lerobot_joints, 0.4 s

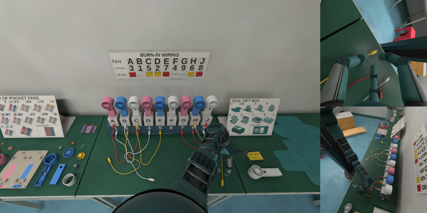R joints 35 42 40 -40 -80 -161, 355 -351 60, -70 2 -72, -33 88 35, 29, tips 0 -23 152, 20 11 152, -19 11 152. Torso joints 720. Base. Head 0 46. Camera 111 0 816, 70 0 -72, 0 -100 0
{"j1.pos": 35.5, "j2.pos": 41.8, "j3.pos": 39.8, "j4.pos": -39.9, "j5.pos": -80.4, "j6.pos": -160.6, "grip.pos": 19, "thumb_x.pos": 0.0, "thumb_y.pos": -22.7, "thumb_z.pos": 152.2, "index_x.pos": 19.7, "index_y.pos": 11.4, "index_z.pos": 152.2, "middle_x.pos": -19.3, "middle_y.pos": 11.1, "middle_z.pos": 152.3, "t1.pos": 719.9, "forward.pos": 0.0, "left.pos": 0.0, "turn_left.pos": 0.0, "pan.pos": 0.1, "tilt.pos": 45.7}

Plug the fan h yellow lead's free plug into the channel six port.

{"j1.pos": 36.8, "j2.pos": 37.4, "j3.pos": 46.7, "j4.pos": -39.4, "j5.pos": -81.9, "j6.pos": -161.9, "grip.pos": 20, "thumb_x.pos": 0.0, "thumb_y.pos": -22.6, "thumb_z.pos": 152.2, "index_x.pos": 19.5, "index_y.pos": 11.0, "index_z.pos": 152.1, "middle_x.pos": -18.7, "middle_y.pos": 10.9, "middle_z.pos": 151.6, "t1.pos": 719.9, "forward.pos": -0.1, "left.pos": 0.0, "turn_left.pos": 0.0, "pan.pos": 0.1, "tilt.pos": 45.8}
